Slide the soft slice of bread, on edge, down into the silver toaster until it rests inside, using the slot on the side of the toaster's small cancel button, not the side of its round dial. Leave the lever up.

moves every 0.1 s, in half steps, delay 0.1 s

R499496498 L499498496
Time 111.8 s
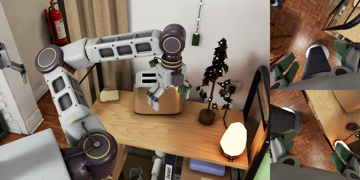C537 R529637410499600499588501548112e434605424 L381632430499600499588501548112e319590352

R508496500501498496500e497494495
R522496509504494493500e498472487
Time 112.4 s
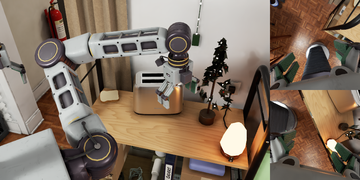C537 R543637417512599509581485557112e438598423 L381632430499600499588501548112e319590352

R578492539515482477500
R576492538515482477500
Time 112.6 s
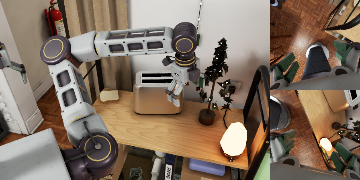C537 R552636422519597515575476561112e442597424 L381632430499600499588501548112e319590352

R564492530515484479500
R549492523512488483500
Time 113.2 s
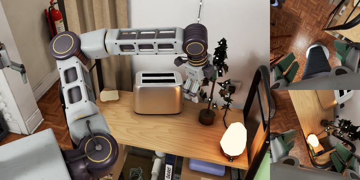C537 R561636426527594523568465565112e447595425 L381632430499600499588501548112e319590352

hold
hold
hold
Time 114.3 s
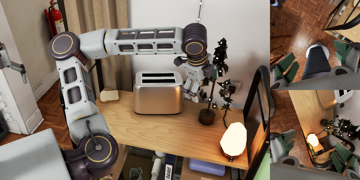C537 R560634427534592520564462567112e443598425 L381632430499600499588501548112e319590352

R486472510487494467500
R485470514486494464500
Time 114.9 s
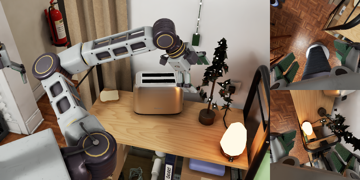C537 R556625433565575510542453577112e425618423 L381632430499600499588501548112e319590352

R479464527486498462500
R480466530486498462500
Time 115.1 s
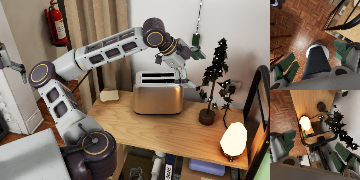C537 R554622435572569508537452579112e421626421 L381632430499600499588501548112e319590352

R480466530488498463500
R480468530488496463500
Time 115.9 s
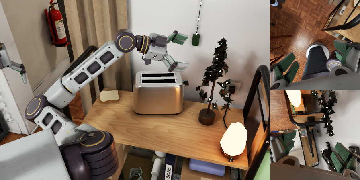C537 R547611449597522506504455589112e415657412 L381632430499600499588501548112e319590352

R483482522492488464500e543616482
R483484522492486464500e553618477
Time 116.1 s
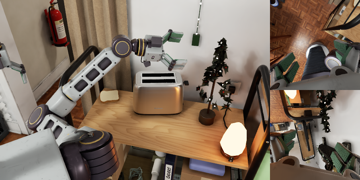C537 R545609451599509509495458591112e419669410 L381632430499600499588501548112e319590352

R483486520490486465500e561612473
R482486518490484465500e568606469
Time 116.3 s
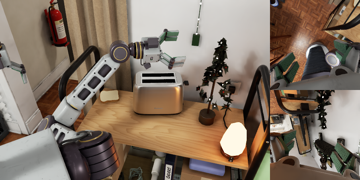C537 R543608454599497515485462591112e425681407 L381632430499600499588501548112e319590352

R482486518490482465500e571598465
R482486519491480468500e557576465
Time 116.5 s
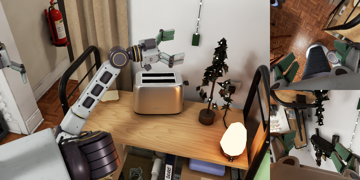C537 R541607456597486521476468592112e432691404 L381632430499600499588501548112e319590352

R480484519491480468500
R478486518491480468500
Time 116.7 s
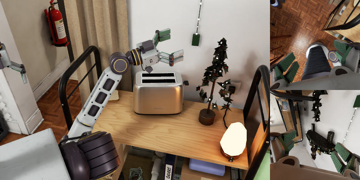C537 R539605459593476529466475591112e437697400 L381632430499600499588501548112e319590352

R478488518489480467500
R478490518489478467500
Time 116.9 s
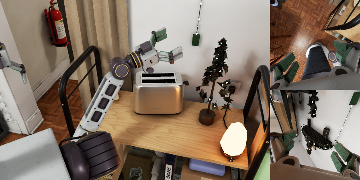C537 R537604461587466536457483589112e440701396 L381632430499600499588501548112e319590352

R478490518490478470500
R475488520490478470500
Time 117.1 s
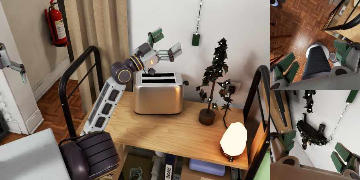C537 R534603464579458544448493585112e446707393 L381632430499600499588501548112e319590352

R473488521488478469500
R470490522488476469500
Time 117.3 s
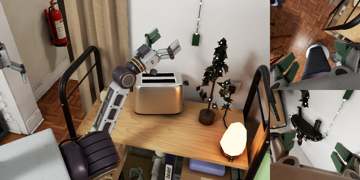C537 R532602466571452552441502581112e457712389 L381632430499600499588501548112e319590352

R467492525488476471500
R463494526490476472500
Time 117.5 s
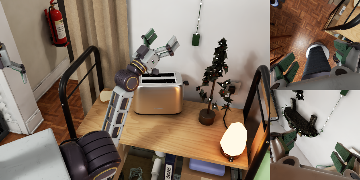C537 R528602469560447560435512575112e470716384 L381632430499600499588501548112e319590352

R460494528490476470500
R458496529491478468500
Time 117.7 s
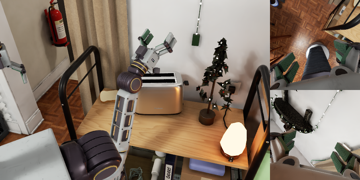C537 R524601472549444567431522569112e483717380 L381632430499600499588501548112e319590352

R455498530493478467500e639486457
R453502532495480467500e641472457
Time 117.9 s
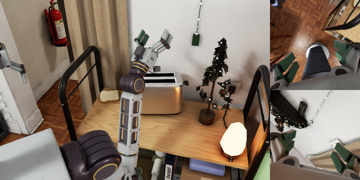C537 R519601476537441572429532563112e496716375 L381632430499600499588501548112e319590352

R451504531496482465500e629462462
R452506527500484465500e599460470
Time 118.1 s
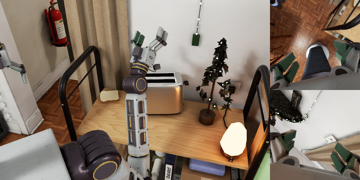C537 R514602480524439575429542557112e510712371 L381632430499600499588501548112e319590352

R453508525503484463500e573466479
R455510524505486464500e541480489
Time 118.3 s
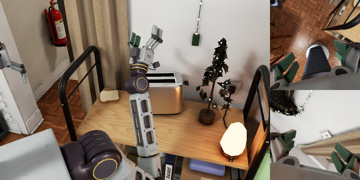C537 R509603483512436576432551553112e518709368 L381632430499600499588501548112e319590352

R461512519507488462500e512494502
R464514516509488463500
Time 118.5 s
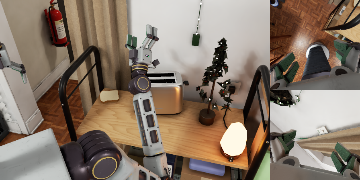C537 R505605486500434575437558551112e520708368 L381632430499600499588501548112e319590352

R469514513511488464500
R472512510513490464500
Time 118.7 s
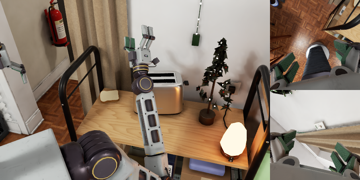C537 R501607488488432573443565551112e519709369 L381632430499600499588501548112e319590352

R474514509513492464500
R475514507513492464500
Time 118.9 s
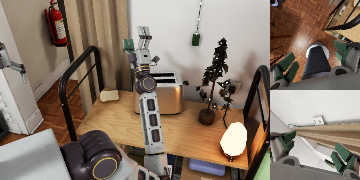C537 R498608489476432569451570552112e516709371 L381632430499600499588501548112e319590352

R475512507513492464500
R477512506515492465500
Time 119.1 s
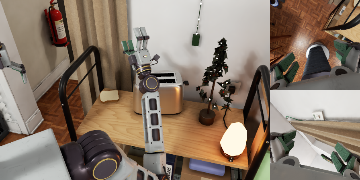C537 R495610490466432565459573554112e515709373 L381632430499600499588501548112e319590352

R479514506516490463500e511484526
R482514505514490462500
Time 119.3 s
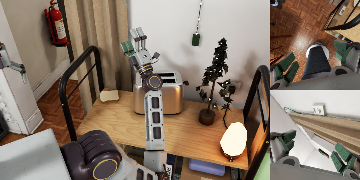C537 R493612491455434560467575557112e516708375 L381632430499600499588501548112e319590352

R482514505513492464500
R480514502515492465500
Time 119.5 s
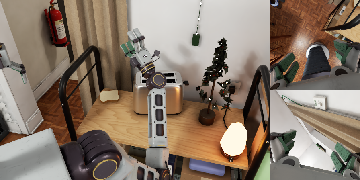C537 R491614492444438556475576560112e518706378 L381632430499600499588501548112e319590352

R480514504515492465500
R482514505515492465500
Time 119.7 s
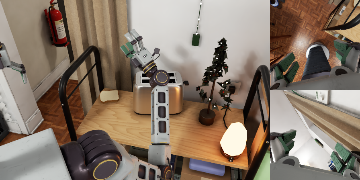C537 R489616493435443551483576563112e520703381 L381632430499600499588501548112e319590352

R484516504515492465500
R485516502515492465500e529464528
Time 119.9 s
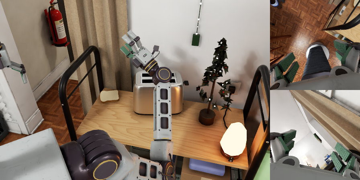C537 R488618494427449546491574567112e522701383 L381632430499600499588501548112e319590352

R485516502515492465500e531462528
R484516504515492465500e529460530
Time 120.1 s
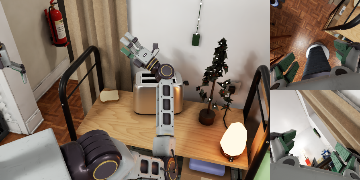C537 R486621495420457541498571571112e525697386 L381632430499600499588501548112e319590352

R484516504515492465500e527460529
R484518504515490465500e527456529
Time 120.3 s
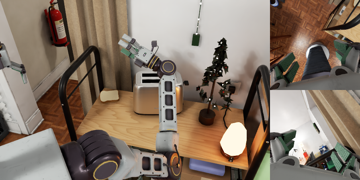C537 R484623495413465536505566575112e528693389 L381632430499600499588501548112e319590352

R485518502515490465500
R485518502515492465500
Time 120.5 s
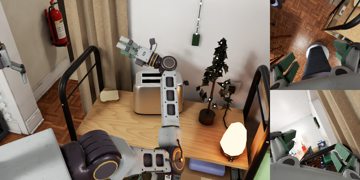C537 R483625496408475531510561578112e531689391 L381632430499600499588501548112e319590352

R487518502516492463500
R486520504516492463500
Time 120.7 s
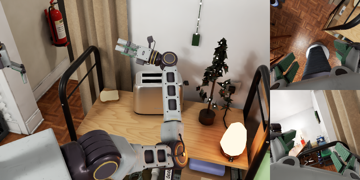C537 R482628497405485528515555582112e533684394 L381632430499600499588501548112e319590352

R486520504515490465500
R486522504515490465500
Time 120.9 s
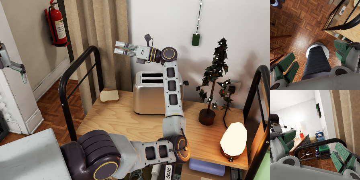C537 R480630497403497524519548586112e535680396 L381632430499600499588501548112e319590352

R487522502515492465500e521448519
R489520503514492469500
